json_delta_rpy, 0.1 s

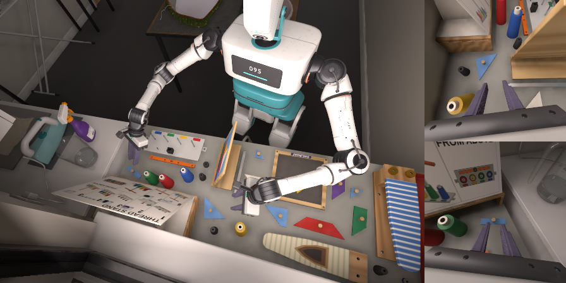R 632 -401 79, 56 -12 -82, -21 -98 0, 30. L 557 126 76, 19 -43 -88, -91 -41 1, 42. Base. Camera 707 268 1013, -32 -35 -88, -53 84 -14

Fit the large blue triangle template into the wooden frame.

{"left": {"position": {"x": 15.9, "y": -14.4, "z": -0.9}, "rotation": {"roll": 0.3, "pitch": 0.1, "yaw": 0.8}}}
